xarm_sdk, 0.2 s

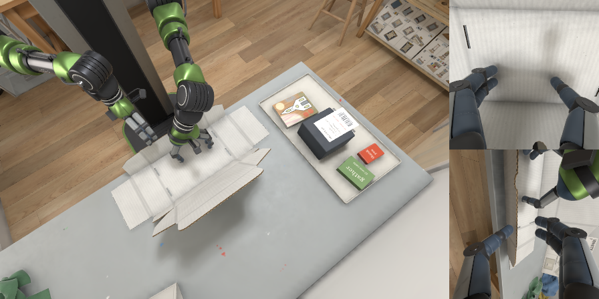R 395 -63 874, 74 11 -66, 65 13 75, 35, tips 0 -26 146, 12 26 146, -12 26 147. L 487 34 804, 12 3 -99, -7 -100 -4, 88, tips 0 53 146, 12 -51 147, -12 -52 147. Base. Camera 799 -14 1497, -34 17 -92, 58 81 -6
right.set_servo_cartesian([394.6, -62.6, 874.0, 131.4, 1.6, 99.9])
right.set_gripper_position(235)
right.move_thumb(0.0, -26.4, 146.0)
right.move_index(11.5, 25.6, 146.4)
right.move_middle(-11.5, 25.6, 146.8)
left.set_servo_cartesian([486.6, 33.6, 803.7, -177.9, -6.8, -4.2])
left.set_gripper_position(590)
left.move_thumb(0.0, 53.4, 145.6)
left.move_index(11.5, -50.6, 146.5)
left.move_middle(-11.5, -51.9, 146.9)
base.move(0.0, 0.0, 0.0)

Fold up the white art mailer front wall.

right.set_servo_cartesian([381.7, -86.8, 896.6, 138.0, 3.4, 103.7])
right.set_gripper_position(195)
right.move_thumb(0.0, -21.4, 144.0)
right.move_index(11.5, 23.6, 146.4)
right.move_middle(-11.5, 22.6, 145.8)
left.set_servo_cartesian([443.5, 21.1, 801.0, -178.8, 5.9, -7.7])
left.set_gripper_position(583)
left.move_thumb(0.0, 53.0, 145.3)
left.move_index(11.5, -50.2, 146.5)
left.move_middle(-11.5, -50.9, 146.9)
base.move(-0.2, -0.1, 0.0)
